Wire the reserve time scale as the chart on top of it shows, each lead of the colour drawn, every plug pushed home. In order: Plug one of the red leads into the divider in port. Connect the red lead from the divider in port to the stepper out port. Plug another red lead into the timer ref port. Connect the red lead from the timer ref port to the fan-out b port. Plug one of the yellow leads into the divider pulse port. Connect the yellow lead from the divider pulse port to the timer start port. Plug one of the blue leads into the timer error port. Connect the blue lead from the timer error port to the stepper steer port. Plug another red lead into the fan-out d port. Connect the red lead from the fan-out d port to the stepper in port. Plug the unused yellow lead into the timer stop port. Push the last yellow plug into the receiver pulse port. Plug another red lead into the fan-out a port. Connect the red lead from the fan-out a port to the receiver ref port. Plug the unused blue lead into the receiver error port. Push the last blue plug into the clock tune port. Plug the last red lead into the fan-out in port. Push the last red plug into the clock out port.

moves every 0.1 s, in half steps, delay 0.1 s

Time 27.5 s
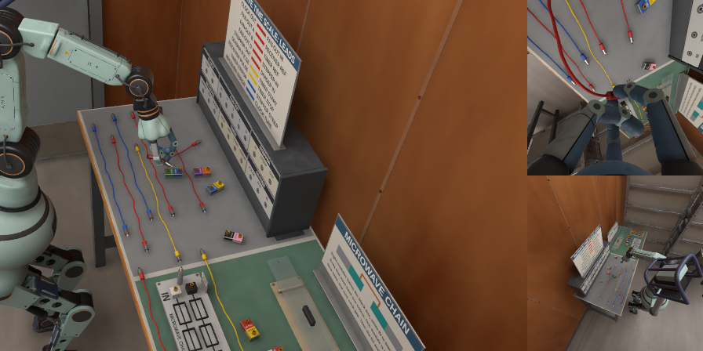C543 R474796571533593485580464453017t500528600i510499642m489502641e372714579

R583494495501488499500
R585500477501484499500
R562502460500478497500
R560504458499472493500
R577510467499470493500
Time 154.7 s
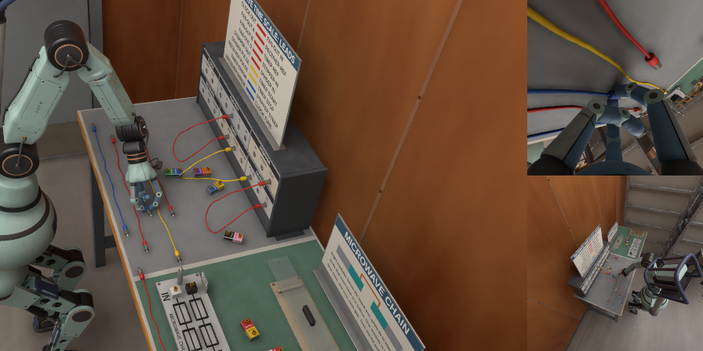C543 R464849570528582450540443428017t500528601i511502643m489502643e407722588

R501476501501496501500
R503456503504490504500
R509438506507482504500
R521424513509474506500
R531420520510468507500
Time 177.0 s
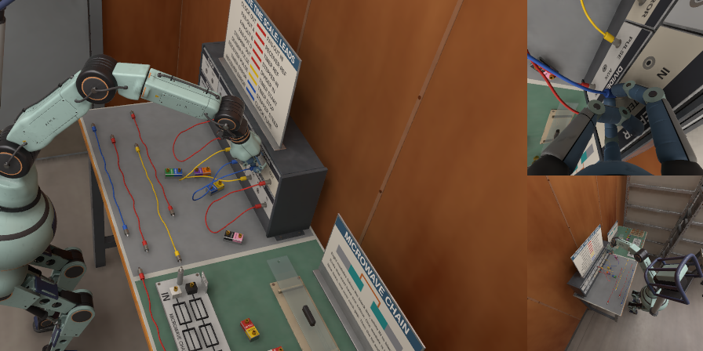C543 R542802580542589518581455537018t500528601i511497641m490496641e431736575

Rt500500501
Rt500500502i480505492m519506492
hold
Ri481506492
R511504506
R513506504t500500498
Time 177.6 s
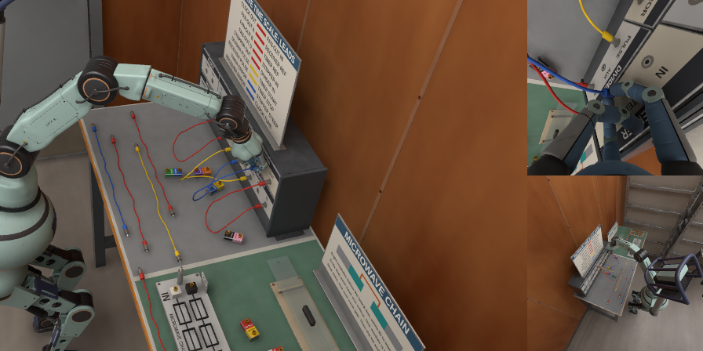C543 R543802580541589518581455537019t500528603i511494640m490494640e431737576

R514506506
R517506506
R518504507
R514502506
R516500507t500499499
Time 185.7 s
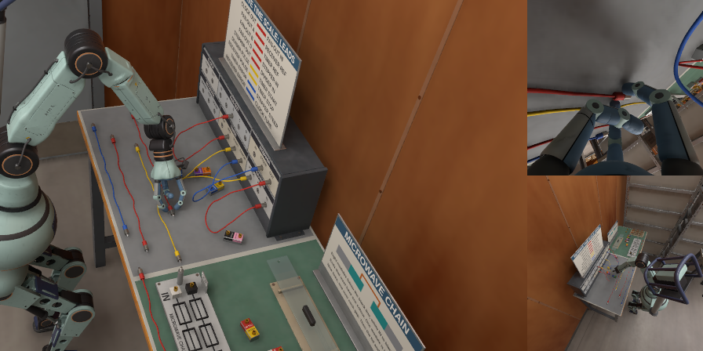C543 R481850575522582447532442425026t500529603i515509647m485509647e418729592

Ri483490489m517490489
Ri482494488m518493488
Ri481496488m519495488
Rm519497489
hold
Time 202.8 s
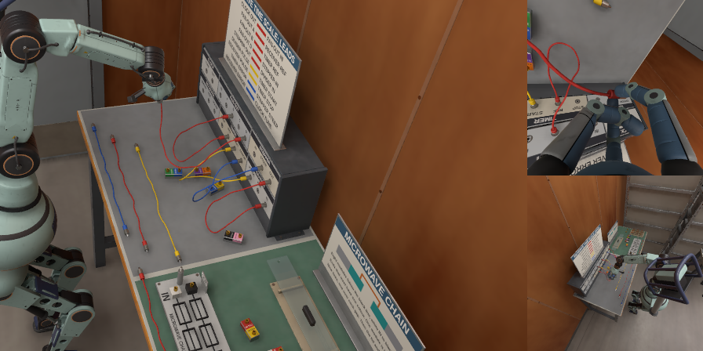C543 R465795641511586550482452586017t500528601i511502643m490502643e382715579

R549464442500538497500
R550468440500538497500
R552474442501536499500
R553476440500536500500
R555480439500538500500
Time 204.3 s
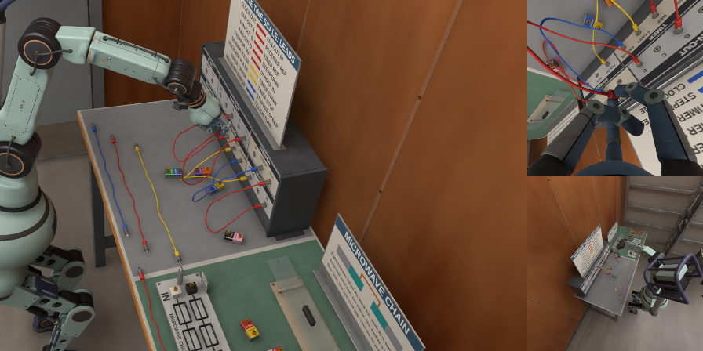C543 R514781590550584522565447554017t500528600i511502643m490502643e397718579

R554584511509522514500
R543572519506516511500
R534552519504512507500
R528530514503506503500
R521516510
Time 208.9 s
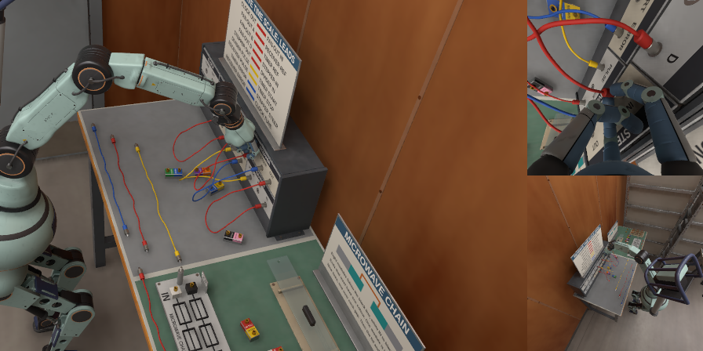C543 R538802595542589518582455535019t500528603i511494640m490494640e426733581

R514500508t500499496
R516500510t500498496
Rt500498497
Rt500500498
R504502501t500502501
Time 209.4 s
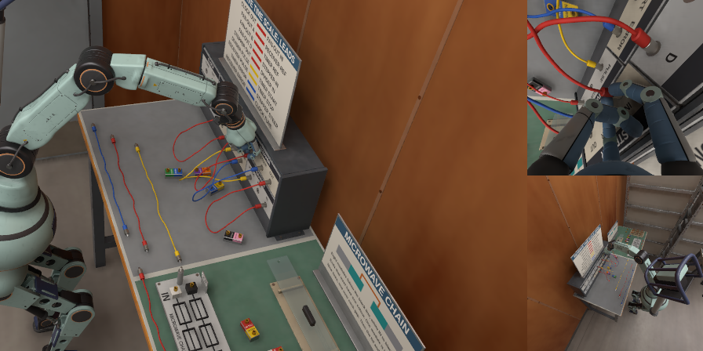C543 R538802595541589518582455535019t500526598i511492640m490492639e427734581

R496504499t500502503
R490504496
R487504496
hold
hold
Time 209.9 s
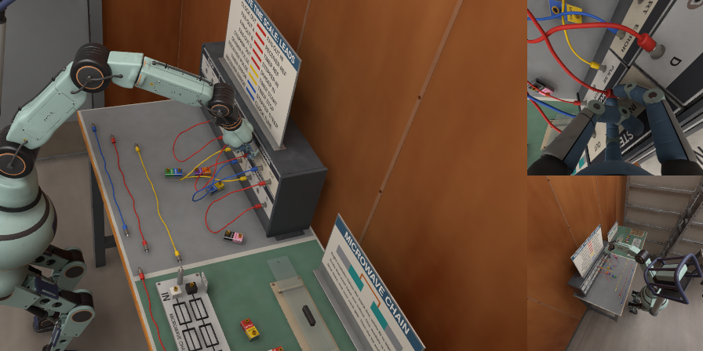C543 R536803594542589518582454535016t500528601i510500643m490500642e425732581

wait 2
Ri508505499m492505499
Rt500500501
Ri509504499m491504499
Ri511506501m489507501
Ri504505503m496505503
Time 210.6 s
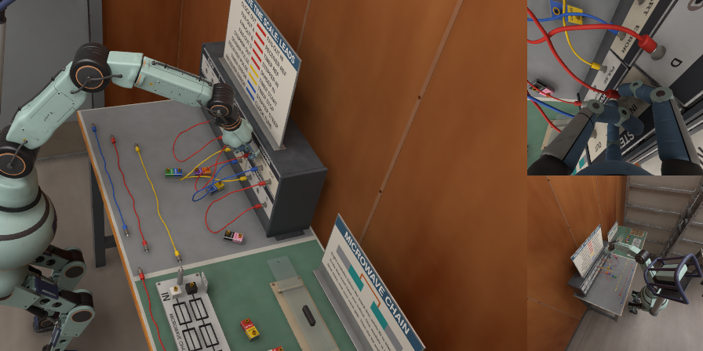C543 R536803594542589518582454535026t500528602i517505641m483505641e424732581

Ri500504504m500504504
Rt500500499i496502503m504501503
Rt500500498i497501502m503500502
Rt500500499m502500502
Ri499500501
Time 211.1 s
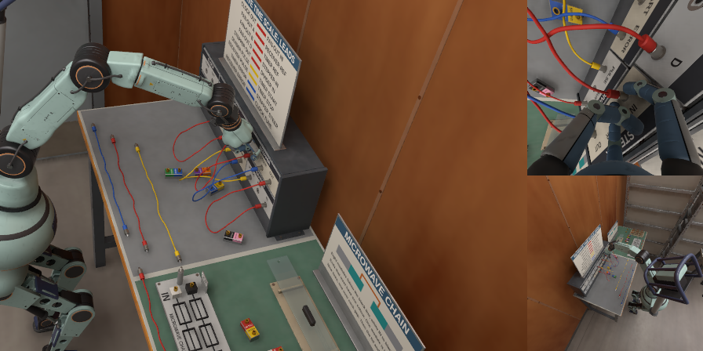C543 R536803594542589518582454535032t500528601i519510646m481510645e424732581

Rt500500501
hold
R499498499t500500502
R493484496
R483468492
R466452486497494497500
R450442485497484494500
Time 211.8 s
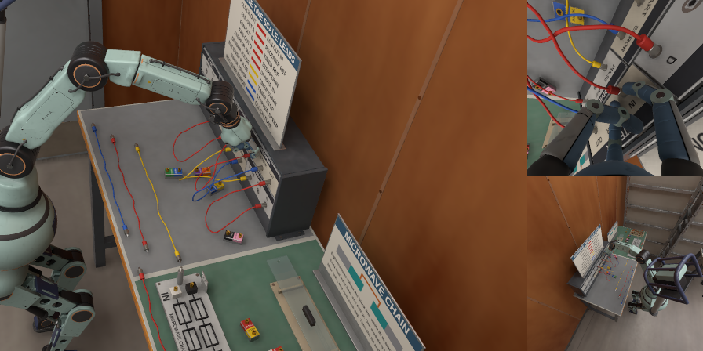C543 R534799594542589518582454535031t500528603i518510646m482510647e422730580

R432450501494476494500
R422464522494468494500
R423478539494464497500
R425486545496464499500
R428492544497464497500
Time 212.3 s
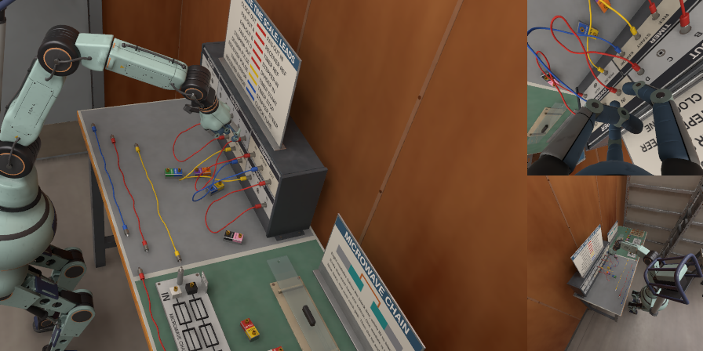C543 R516788597542587524568452555031t500528603i518510646m482510647e405721580

R433494546496464496500
R434494547497464494500
R434496547499462496500
R434500547499462496500
R435506546499464496500
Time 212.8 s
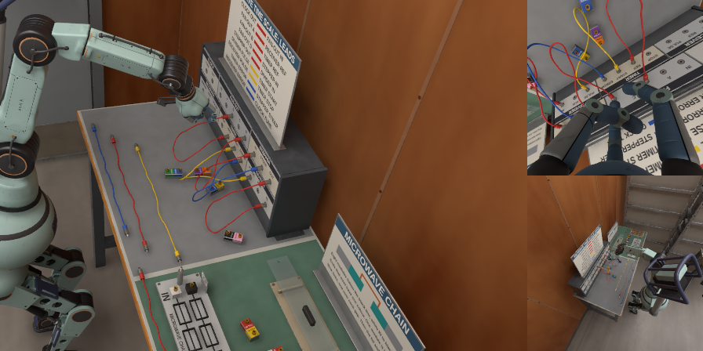C543 R497786610536587535543451576031t500528603i518510646m482510647e390716580

R434512544500464497500
R435518543499464499500
R435524540500462500500
R437532539500462500500
R437542536500464503500
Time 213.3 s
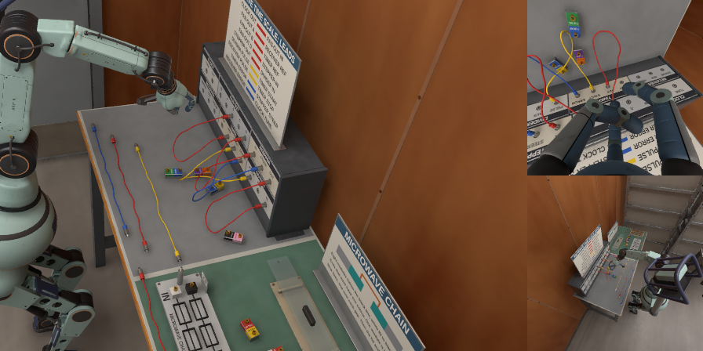C543 R479790622526586544513452587031t500528603i518510646m482510647e381714579

R439552533500464506500
R442562527500462506500
R446572523501464507500
R449582520502464510500
R453586516502466513500
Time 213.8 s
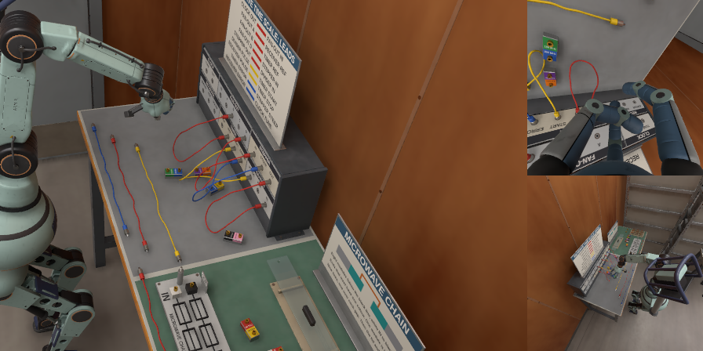C543 R463806631506586550484452586031t500528603i518510646m482510647e383715579

R455592515503466514500
R459594513504468513500
R468594510504470513500
R476590507504474513500
R484574504506482508500
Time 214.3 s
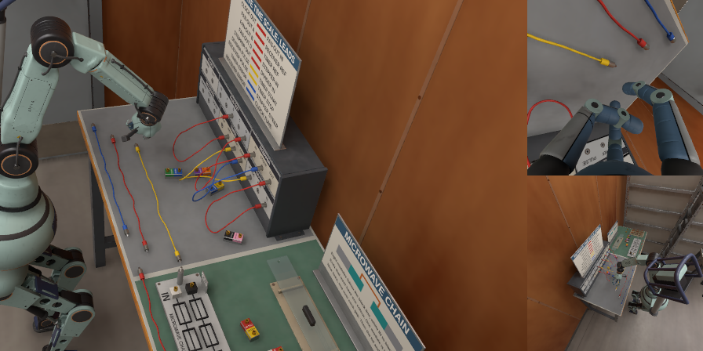C543 R451831635480584550465446576031t500528603i518510646m482510647e401720585

R492554503504490504500
R497528500
hold
hold
hold
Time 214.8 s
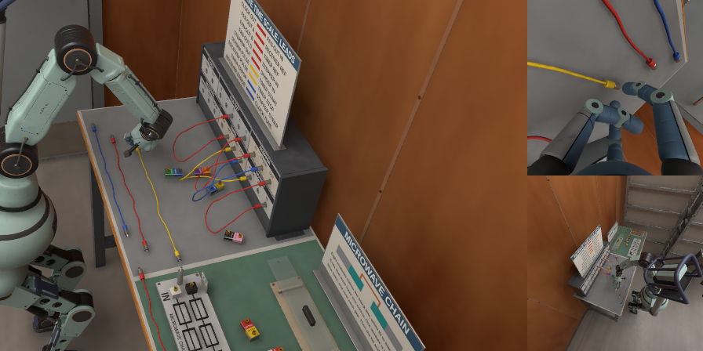C543 R448843636472582551460442571031t500528603i518510646m482510647e412725589

R500514500500508500500
R497526500500514500500
R499528499500514500500
R499524499499510501500
R500518500
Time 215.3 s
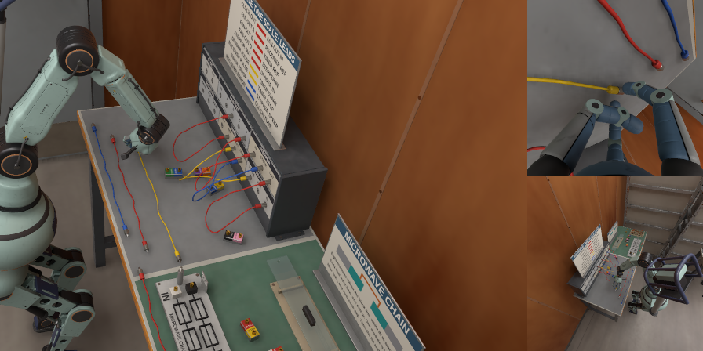C543 R448847636476582553466442574031t500528603i518510646m482510647e414726589

R500514500
hold
R500502500
hold
Rm500499499
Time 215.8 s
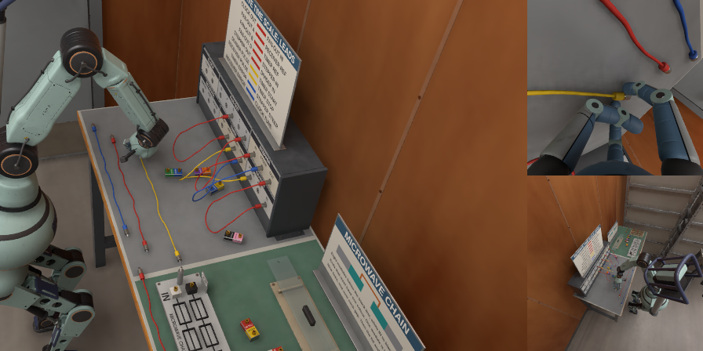C543 R448850636477582553468442575031t500528603i518510646m482511647e416727590

hold
R500498500m500498499
Rm500498500
Rm500499500
Rm500501501
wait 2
Ri488493497m514493496
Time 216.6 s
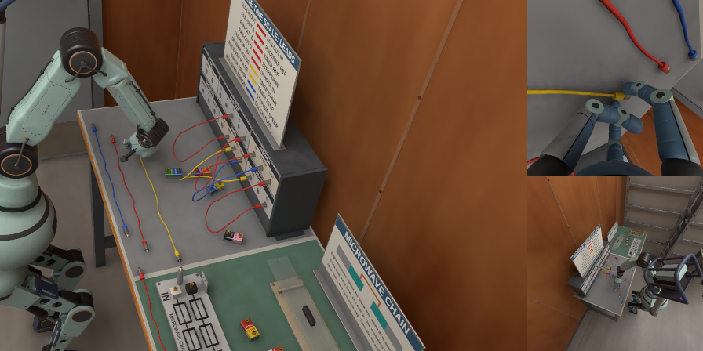C543 R448850636477582553468443575031t500528603i518510646m481510647e416727590

Ri482490490m518490490
Ri482490490m518490490
Ri482491489m517491489
Ri481494488m518494488
Ri481497488m519495488
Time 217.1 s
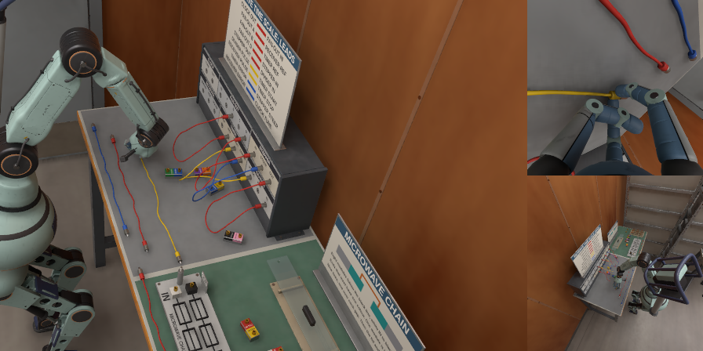C543 R448850636477582553468442575018t500528603i511502643m489502643e415727590

Rt500500499i481498489m519496489
Rt500500498m519497489
hold
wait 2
R500488500
R500472500500502497500
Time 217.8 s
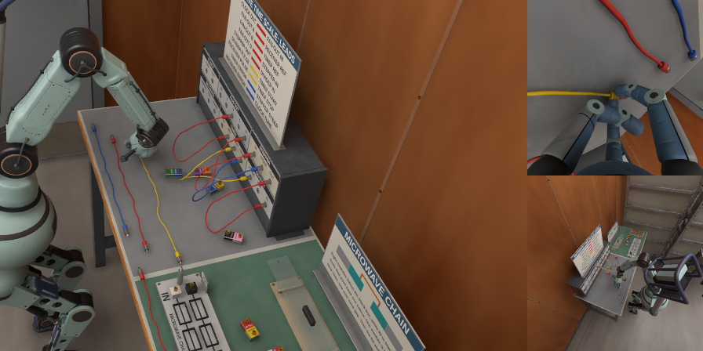C543 R448849636477582553468442575017t500528601i511501642m489502643e415727590

R500452500497506494500
R497434500494510492500
R493414501493516487500
R490398504493518485500
R486392506496520482500
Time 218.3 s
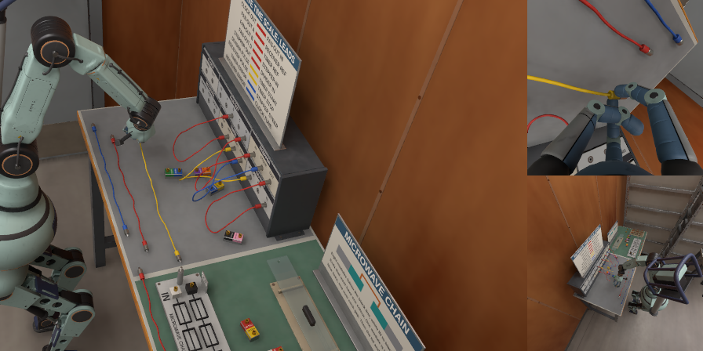C543 R448832636489585551471448581017t500528601i511501642m489502643e399719585

R483390506498520482500
R475392509501520482500
R469396512506518483500
R458402517510514484500
R445408522513512487500
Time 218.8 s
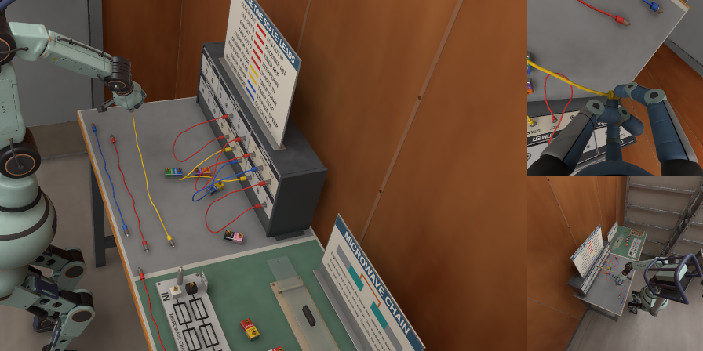C543 R441803639513585551477452585017t500528601i511501642m489502643e367714570

R430424529514506494500
R428442533514504500500
R475456534511512503500
R529468528506522506500
R564486518503530508500
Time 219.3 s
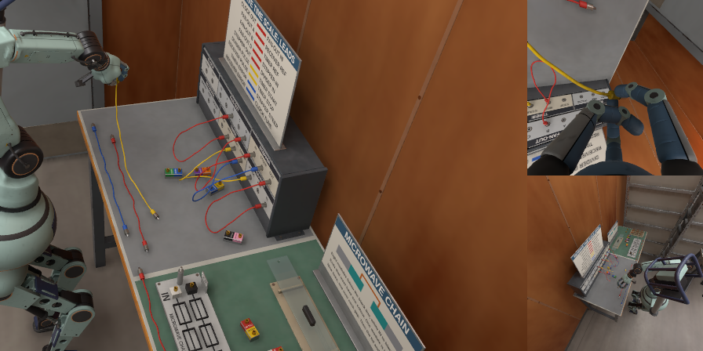C543 R430785647522578558484444581017t500528601i511501642m489502643e354717552

R576498505500536508500
R581504498500538508500
R582506496499538507500
R585508496500538506500
R586512495501538507500
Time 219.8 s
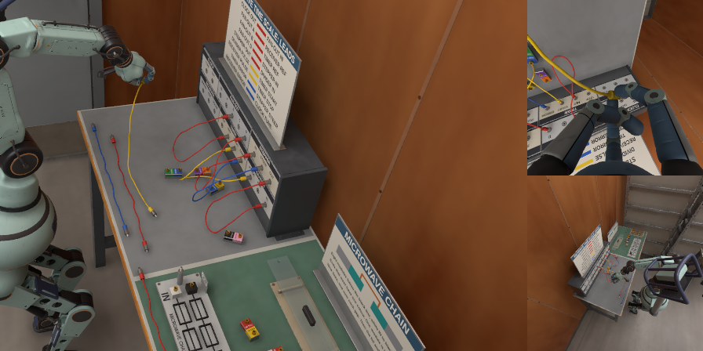C543 R451785647534581549517444581017t500528601i511501642m489502643e364714562

R586516495501538507500
R586520498501538504500
R589528498503538506500
R589536501503538506500
R589548503501538507500
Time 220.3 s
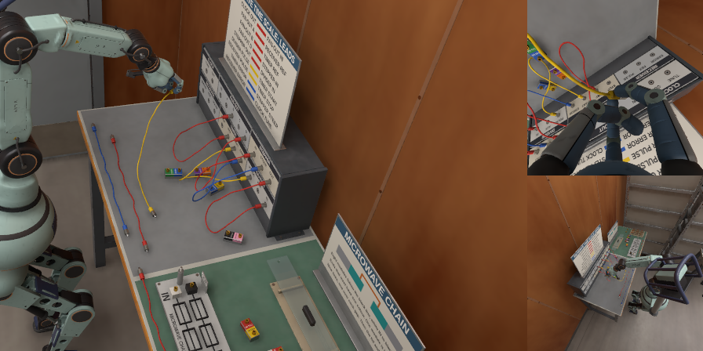C543 R475790646543582537547445569017t500528601i511501642m489502643e378714575

R583560506503538508500
R571576511503536508500
R561590515502534510500
R554596519503532511500
R547592521503530508500
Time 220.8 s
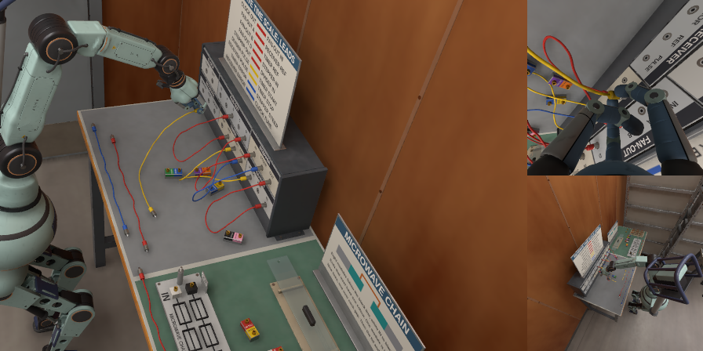C543 R495810648545586524572449547017t500528601i511501642m489502643e399719589

R540576519503524506500
R533558515503518503500
R527536512501510501500
R521518510
R511508506
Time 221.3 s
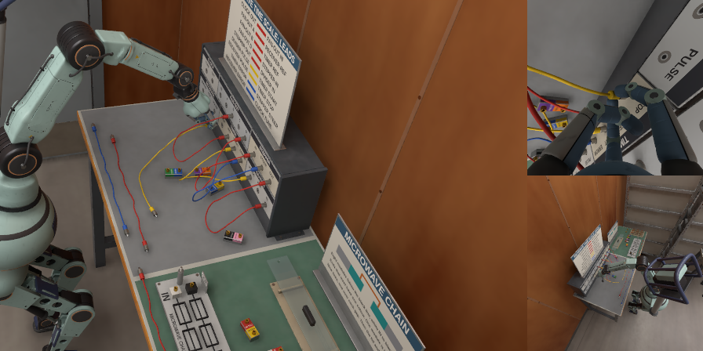C543 R505826652544588518581452533017t500528601i511501642m489502643e413728599

hold
hold
hold
R507500501501498499500
R514500503501496499500
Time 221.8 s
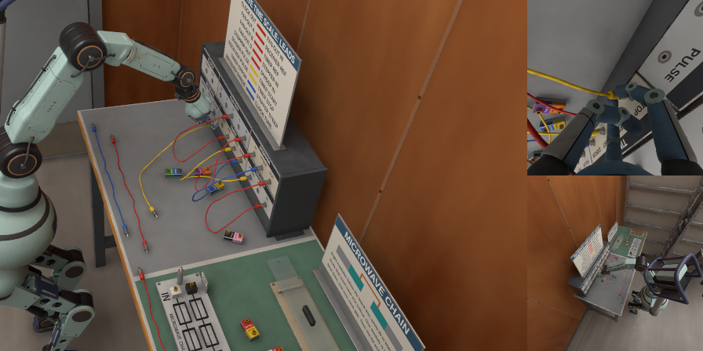C543 R506826653545588518581452533017t500528601i511501642m489502643e415729600

R516502504
R513502504
R513500504
R513498504499500501500
R514498506
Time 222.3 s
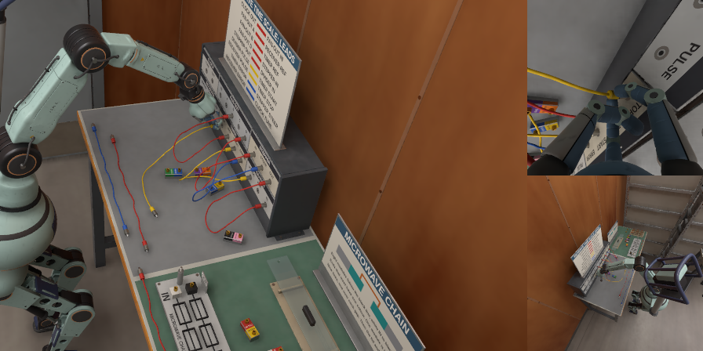C543 R510826654544588519580452535017t500528601i511500642m489500642e417731601

R514502506
R511502506
hold
hold
hold
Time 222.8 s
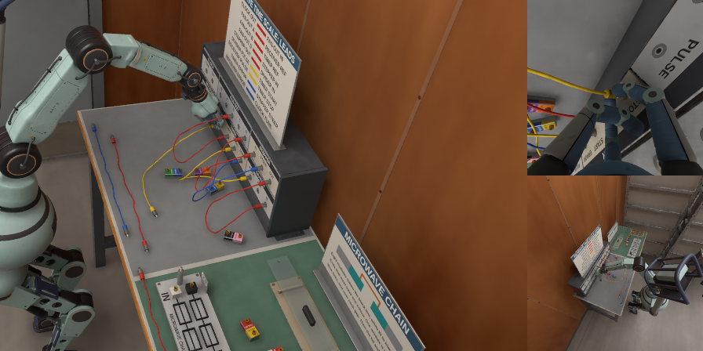C543 R511826654544588519581453535017t500528601i511497641m490497641e418732602

R509500503
R511498506
R513498507
R514500508
hold
hold
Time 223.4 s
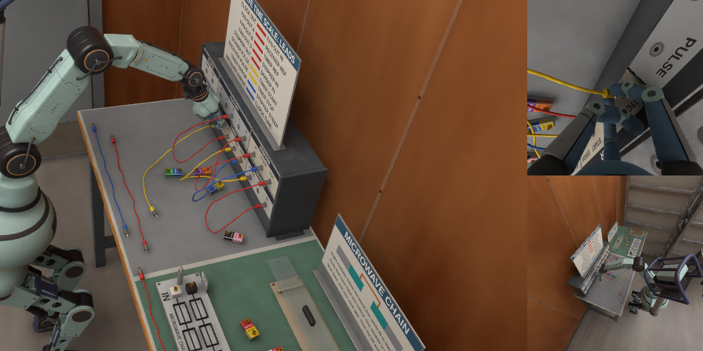C543 R512826655544588518581453535019t500528601i511494640m489494640e419733602

hold
R513502504
R514504506
R516504507
R516502507501500499500
R514502506
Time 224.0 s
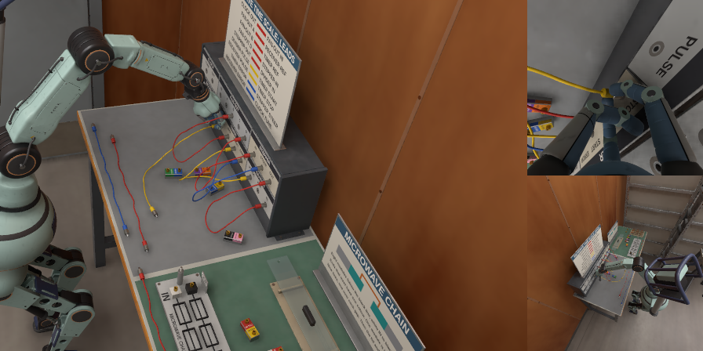C543 R513826655544588518581453535019t500528601i511494639m489493639e420734602

R513500504
R514500506t500499496
Rt500497497
R504500501
R494502497t500501500m518507493
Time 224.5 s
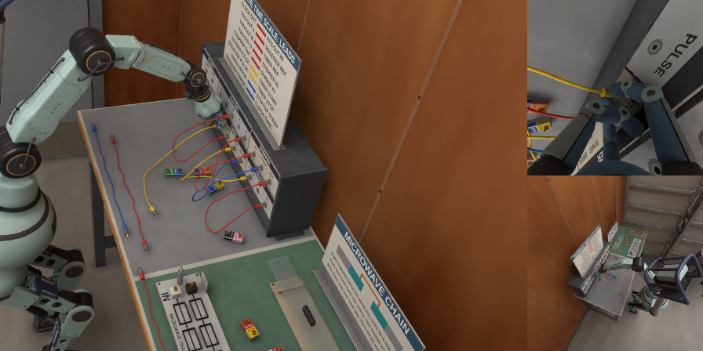C543 R514826655543588519581453535019t500527598i511492639m490492639e420734603

R489502494t500502501
R489502494t500502502i481504491m518503491
R491502497
hold
hold
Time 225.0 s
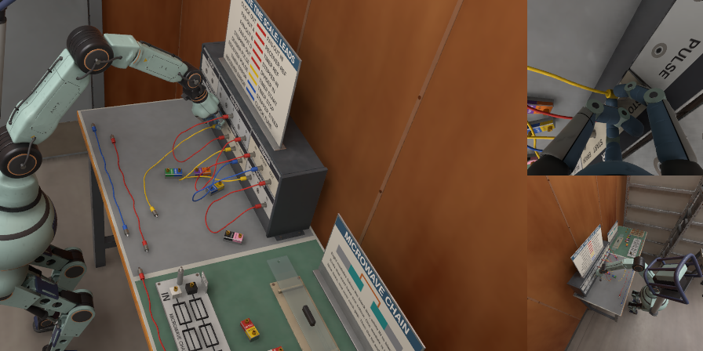C543 R511827655544588519581452535016t500528600i511500642m490500642e418732602

hold
Ri500502498m500502498
Ri508505499m492505499
R499498499i509505499m491505499
Ri509504498m491504498
Rt500500501i507505503m493506503
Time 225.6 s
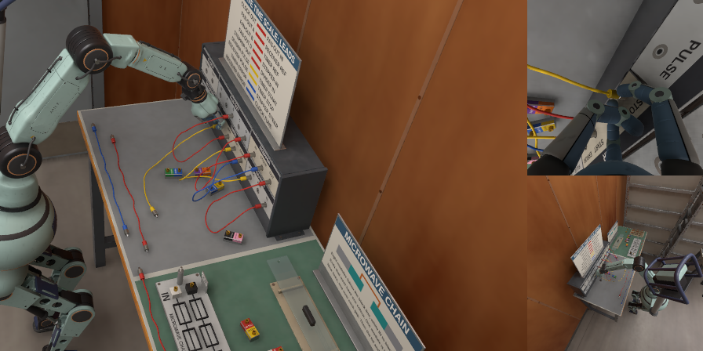C543 R511827654544588519581452535024t500528600i516504641m484504641e418732602

Ri501504505m498504505
Rt500501502i497502504m503502504
Ri497502503m503501503
Ri498501502
hold
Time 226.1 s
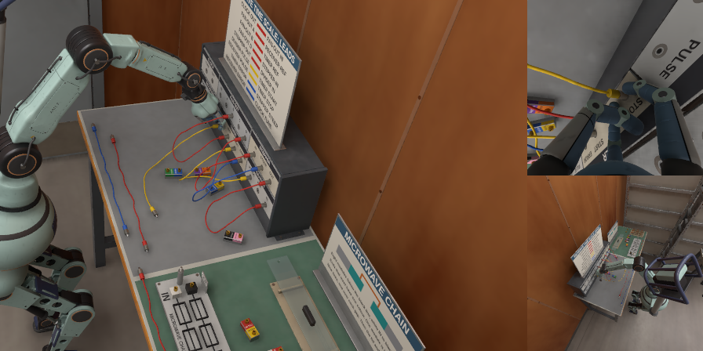C543 R511827654544588519581452535031t500528602i519510645m481509645e418732602

hold
hold
R494484497
R486464494
R476440490504506499500
R470420485507514496500
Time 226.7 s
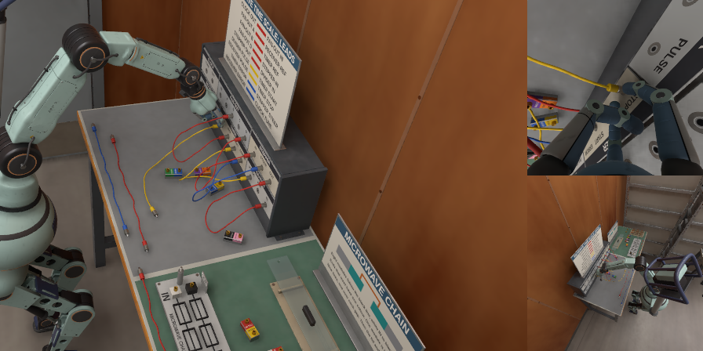C543 R509821654544588519581452534031t500529602i518510646m481510646e416730600

R466410478510522493500
R463406469513526493500
R460418449513530493500
R461434428511536494500
R465452415508538497500
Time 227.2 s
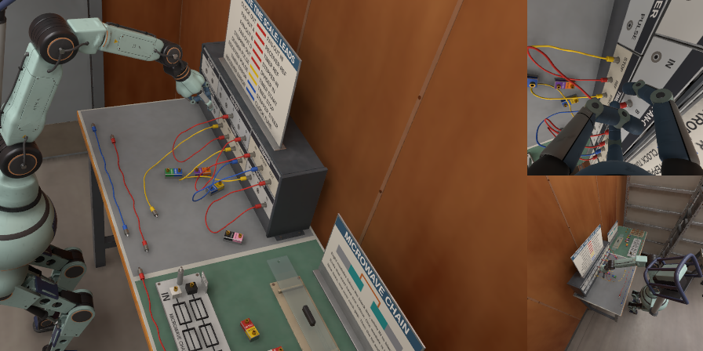C543 R499798644555582517582444509031t500529602i518510646m481510646e399720589

R470468411507536499500
R472476408507538499500
R474484410506538497500
R475490408506538497500
R474496410506538497500
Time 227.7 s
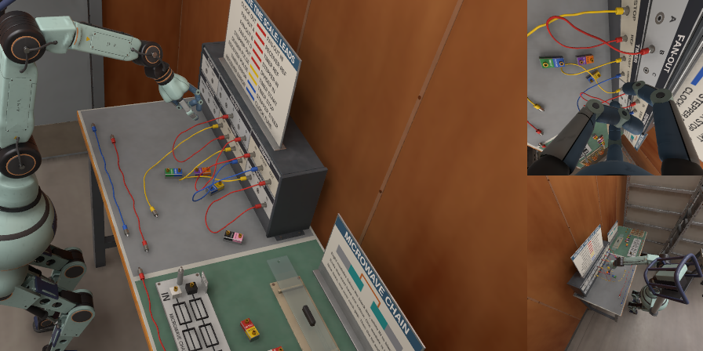C543 R491790619561580503578442476031t500529602i518510646m481510646e382714578

R472506411504538499500
R471516413501540499500
R468528415500540500500
R465540418500538503500
R464556423500538506500
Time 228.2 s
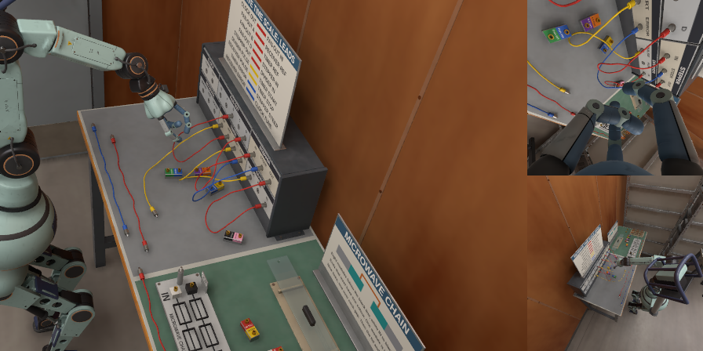C543 R482794595560579484563442448031t500529602i518510646m481510646e371713574

R463572430497538509500
R466584441493536510500
R468590452492532511500
R473596462493530513500
R477602466492530514500
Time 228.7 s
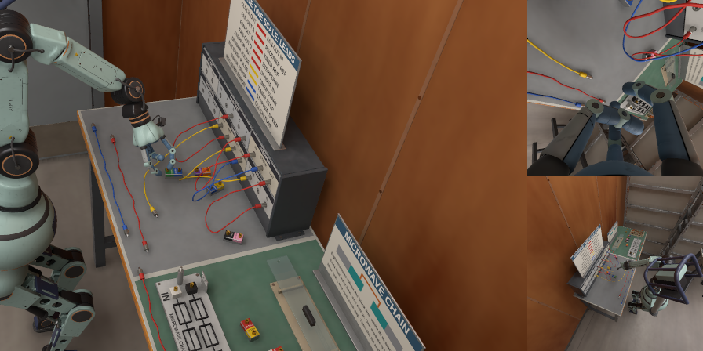C543 R472816578545582464548444432031t500529602i518510646m481510646e376714576

R484602476490526513500
R490596485489520511500
R493582493492514509500
R497558497496508504500
R497530500
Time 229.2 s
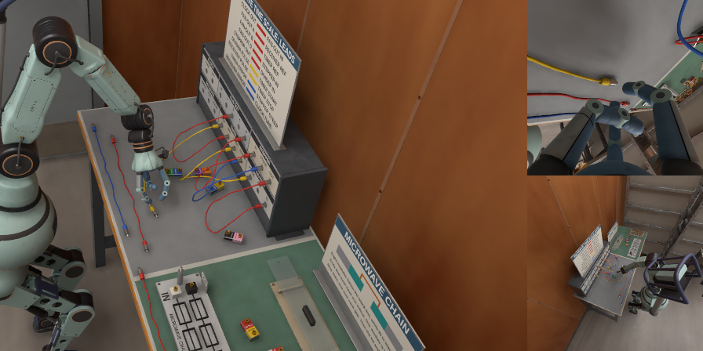C543 R468841573528582450539443428031t500529602i518510646m481510646e400720586

hold
hold
hold
R497512497500494500500
R496526496500490500500
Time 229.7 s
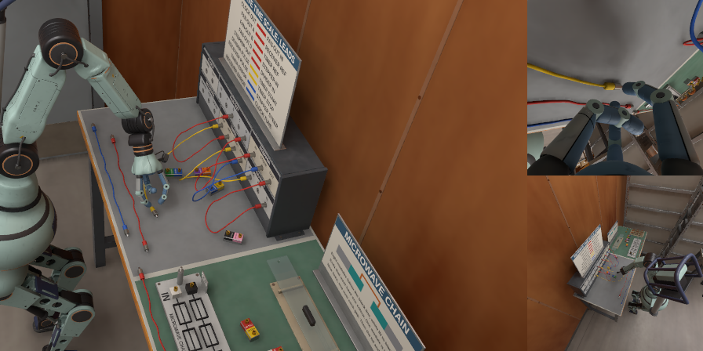C543 R468843573528582450539443428031t500529602i518510646m481510646e404721587

R494528497500490500500
R496524499500492500500
R499518499
R500512500
R500508500
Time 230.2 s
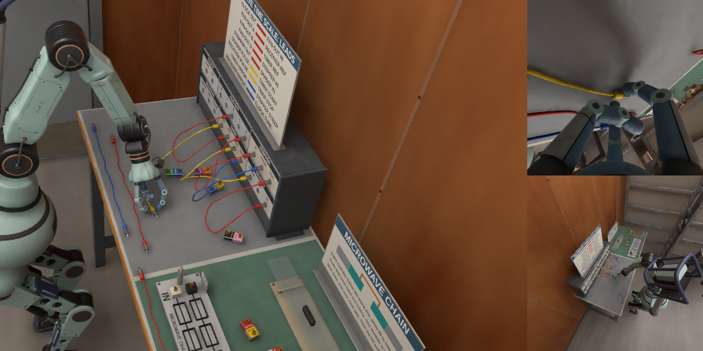C543 R467850572531582452544443431031t500529602i518510646m481510646e407723588

hold
Rm501500501
Rm501501501
Rm501501502
R500500500i500499501
R500498500m500499501
R500498500m499498500
Rm499498499
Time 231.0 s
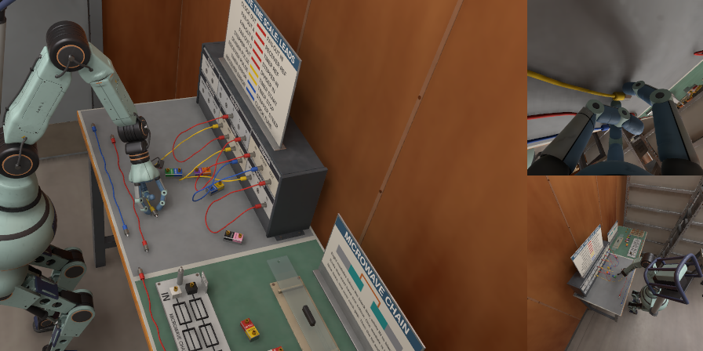C543 R467850572531582452544443431031t500529602i518510647m483511648e408723588

Ri500500499m500499499
Rm500500499
Ri492496499m508496499
Ri482490490m518490490
Ri482490490m518490490
Ri482491488m517490488
